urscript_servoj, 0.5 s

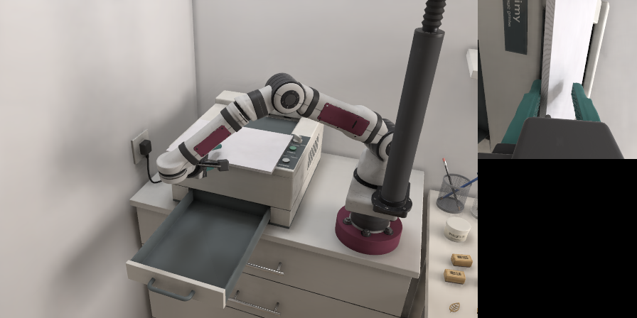R joints -36 55 71 -96 128 2, 409 75 201, 0 -93 -38, 1 -38 93, 36. Camera -5 981 779, 31 -80 -51, -93 -36 0
servoj([-0.6330, 0.9686, 1.2398, -1.6741, 2.2395, 0.0368])
rq_move(141)

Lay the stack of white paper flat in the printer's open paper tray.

servoj([-0.6210, 0.8540, 1.2461, -1.7753, 2.3397, -0.1251])
rq_move(255)
